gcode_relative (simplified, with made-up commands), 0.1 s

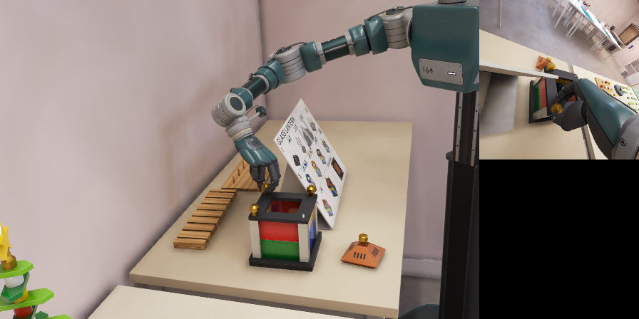R 579 -142 160, 0 -1 -100, -19 98 -1, 17, tips 14 32 124, 24 63 125, 6 64 123, -10 41 57, -21 41 52. Base. Camera 1222 891 714, -45 -81 -36, -85 51 -9

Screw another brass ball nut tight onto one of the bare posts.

G91 G1 X0.3 Y-0.4 Z0.0 A0.0 B-0.1 C-10.0 S2.3
M100 (thumb) 0.4 -1.2 0.2
